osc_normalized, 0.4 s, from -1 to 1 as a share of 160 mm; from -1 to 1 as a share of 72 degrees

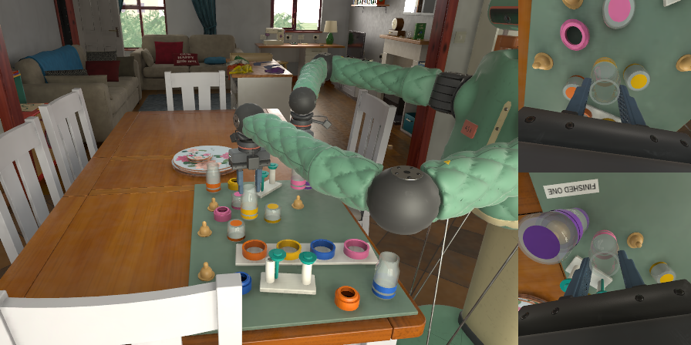R 603 -255 916, 0 1 -100, -7 100 1, 41. L 798 -107 906, 0 0 -100, -99 -13 0, 41. Base. Camera 959 869 1393, -17 -90 -40, -98 19 1

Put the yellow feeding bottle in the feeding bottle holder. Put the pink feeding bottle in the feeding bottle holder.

[-0.083, 0.475, 0.160, 0.000, 0.000, 0.000, 0.34, -0.185, 0.453, 0.110, -0.001, 0.001, 0.206, 0.35, 0.000, 0.000, 0.000]
